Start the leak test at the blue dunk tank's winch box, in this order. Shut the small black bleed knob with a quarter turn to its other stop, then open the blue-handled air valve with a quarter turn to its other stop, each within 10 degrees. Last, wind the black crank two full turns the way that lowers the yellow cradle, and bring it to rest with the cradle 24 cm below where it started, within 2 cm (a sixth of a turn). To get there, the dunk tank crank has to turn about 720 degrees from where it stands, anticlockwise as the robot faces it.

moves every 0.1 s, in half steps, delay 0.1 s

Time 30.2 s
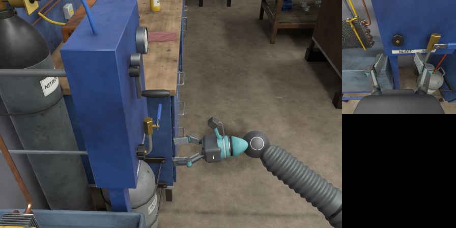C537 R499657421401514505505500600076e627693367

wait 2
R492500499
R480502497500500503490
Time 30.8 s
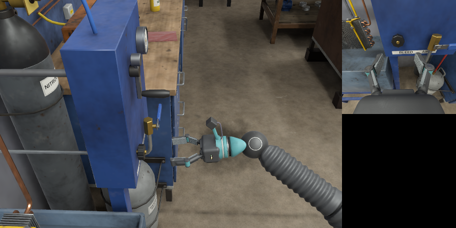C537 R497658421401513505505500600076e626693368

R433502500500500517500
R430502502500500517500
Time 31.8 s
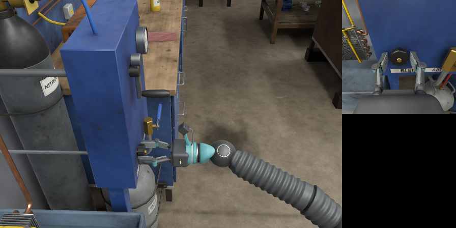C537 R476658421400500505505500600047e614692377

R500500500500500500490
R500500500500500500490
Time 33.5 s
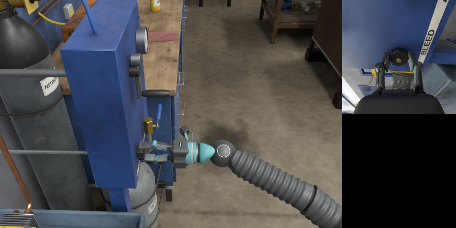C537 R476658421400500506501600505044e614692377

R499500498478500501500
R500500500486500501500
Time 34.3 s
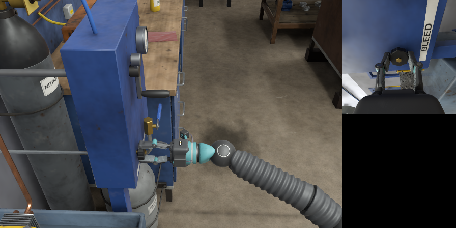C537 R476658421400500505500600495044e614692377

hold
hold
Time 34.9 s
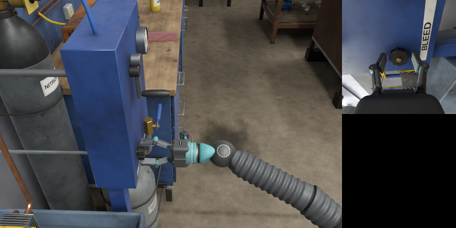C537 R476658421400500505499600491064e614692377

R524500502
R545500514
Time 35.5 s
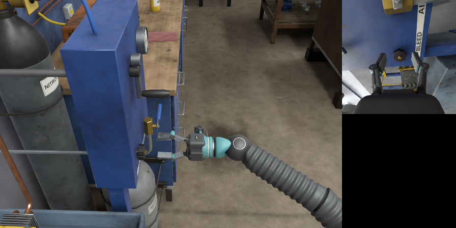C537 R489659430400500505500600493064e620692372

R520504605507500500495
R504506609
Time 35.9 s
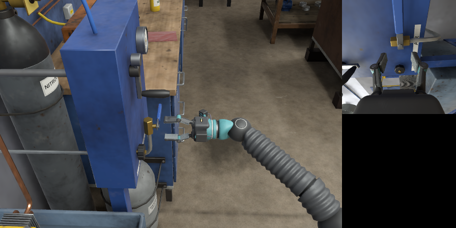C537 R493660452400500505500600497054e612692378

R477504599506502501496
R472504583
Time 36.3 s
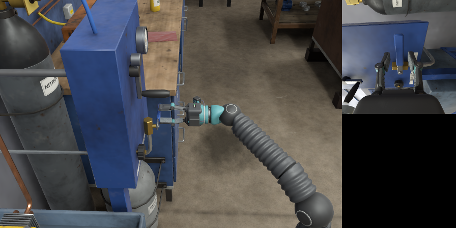C537 R488660471400500505500600500045e601693393

R483500528
R491498512
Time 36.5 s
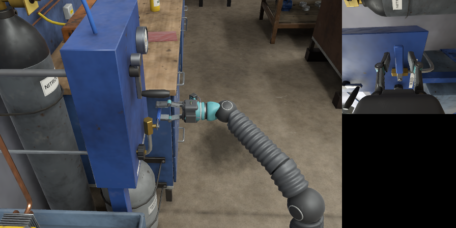C537 R486661475400500505500600501045e597695399

hold
hold
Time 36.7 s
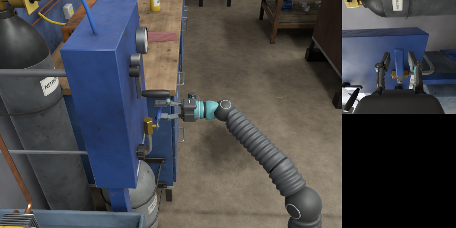C537 R485660476400500505500600501045e596695400

R502500499500502500460
R500500500500502500460
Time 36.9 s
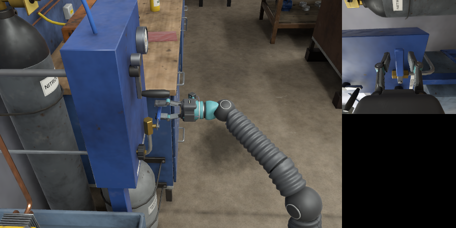C537 R485660476400500505500600501045e596695400

R497500500500500500460
R498500501500500500460
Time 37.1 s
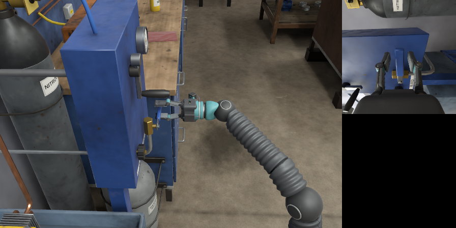C537 R485660476400500506500600501039e596695400

R500500500500500500469
hold
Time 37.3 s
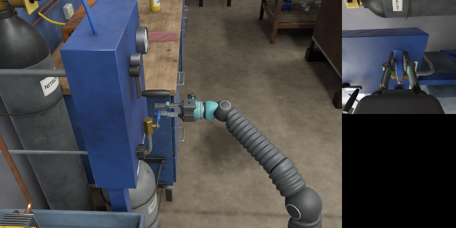C537 R485661476400500505500600500019e596695400

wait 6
R502496499
hold
hold
R502490499507500500500
R502482499517500500500
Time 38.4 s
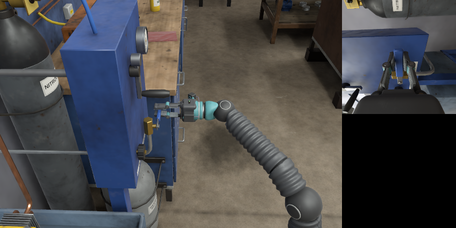C537 R485661476400500505500600500019e596695400

R502466496537500500500
R501448492557500500500
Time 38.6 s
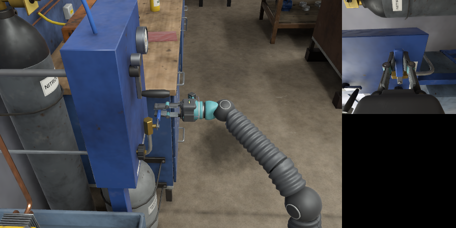C537 R485661476400501505501600502019e596696401

R501430482573500501500
R500422473580500500500
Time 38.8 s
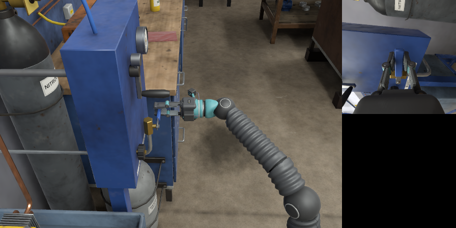C537 R485658476400502505503598518021e595696401

R501422462583498501500
R501412452583498501500
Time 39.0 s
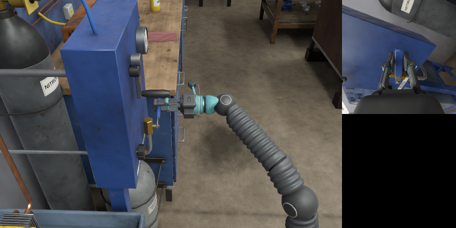C537 R485653475400503506505591542021e594696402

R500418443583498501500
R500428433581498502500
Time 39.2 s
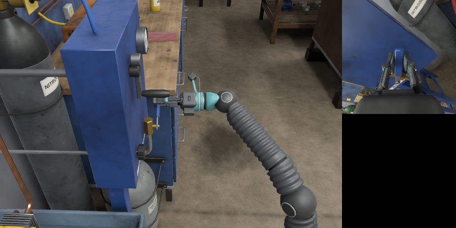C537 R484648472400503506506576564021e593697403

R498442427581496502500
R499450421580496500500
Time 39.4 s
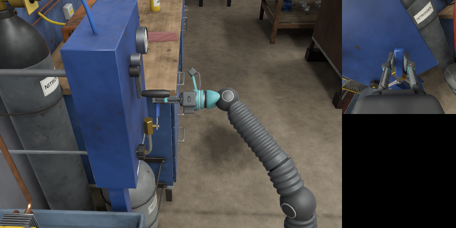C537 R484643467400502507507557582020e593696401

R498460420574496500500
R498470424566496501500
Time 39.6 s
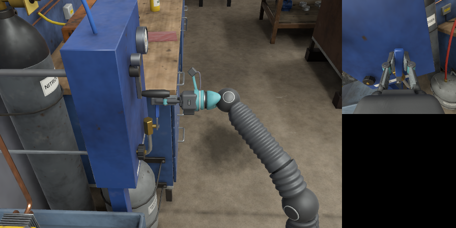C537 R484640462400502507507534594020e594695399

R498478434550494500500
R499482446534496502500
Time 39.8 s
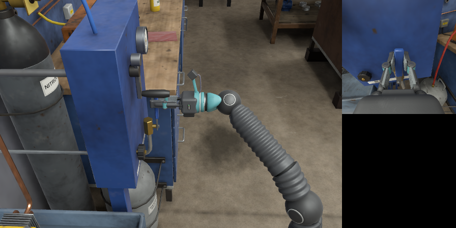C537 R484639458400501507507513599020e595694396

R501484457521496502500
hold
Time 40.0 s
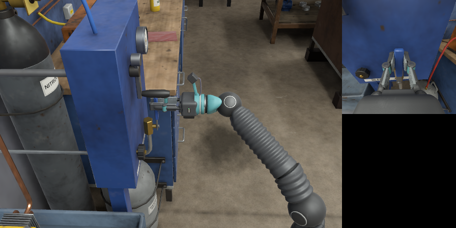C537 R484638455400501507507502600020e596694394

hold
R502498483507496502528
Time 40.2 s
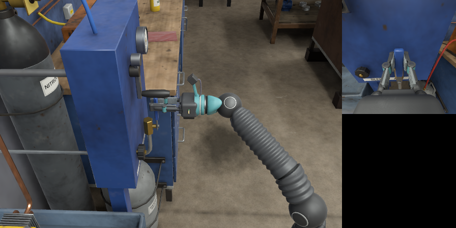C537 R484638455400501507507500600020e597694394

R505498496
R515498496
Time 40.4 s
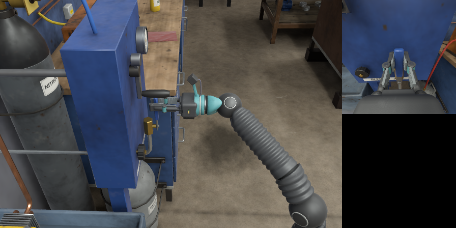C537 R484638455400500507507500600019e597694394

R528498494502498499500
R544500489477500499500
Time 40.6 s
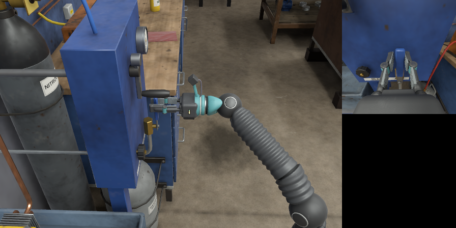C537 R484638453400500505505499600033e597694393

R552500483449502498500
R547498475423506497500
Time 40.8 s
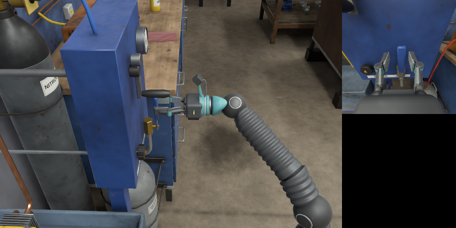C537 R488638453400500505505505600048e600693391

R527500473406508497500
R513500470400508499500
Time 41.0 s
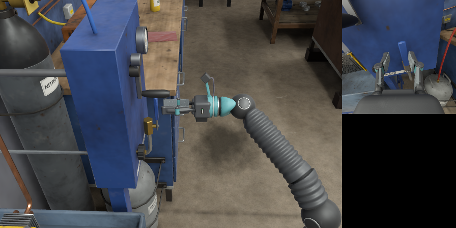C537 R494638450400503507507532595048e604692387

R507500472398508501500
R503500473397510502500
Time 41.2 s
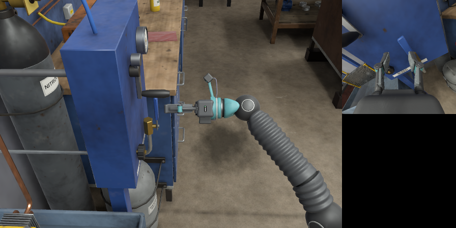C537 R496638447401506509510563577048e606692385

R499498471397514502500
R496500471397514502506
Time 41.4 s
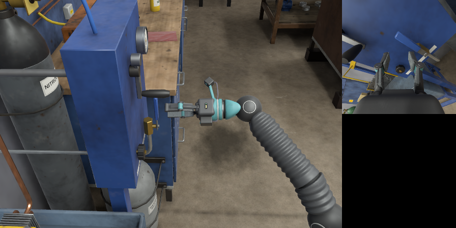C537 R496638445401508510512587548048e607692383

R495498474400516502500
R494498475401516504513
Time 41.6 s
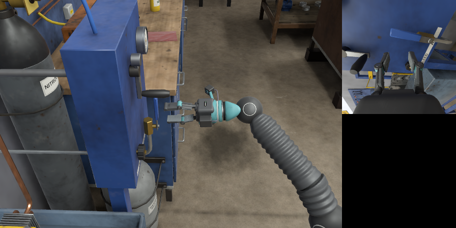C537 R496638441401512511513598513048e607692383

R489500476402518505500
R488500477402520505520
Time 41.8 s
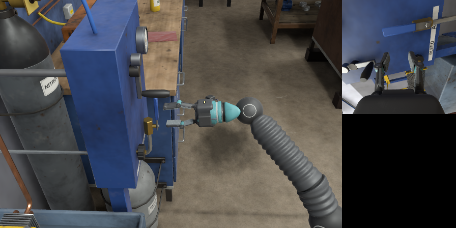C537 R495638439402515512512597477048e607692382

R484498475406520505500
R479500475412520506500
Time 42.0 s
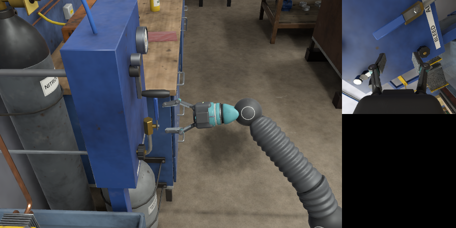C537 R494638436403518514507582444068e606692383

R477502479432516506500
R478500484458510504500
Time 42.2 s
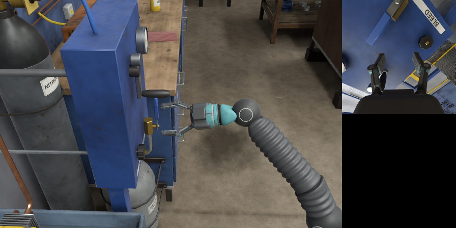C537 R492638434403520515501560420068e605692383

R486498491481506501500
R495500496493502500503
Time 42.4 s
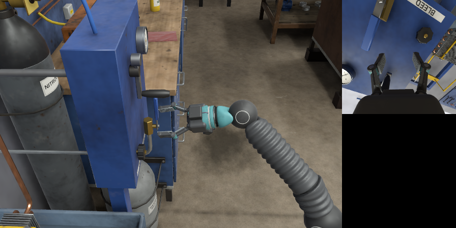C537 R489638432404521515496546411068e603692384

hold
hold
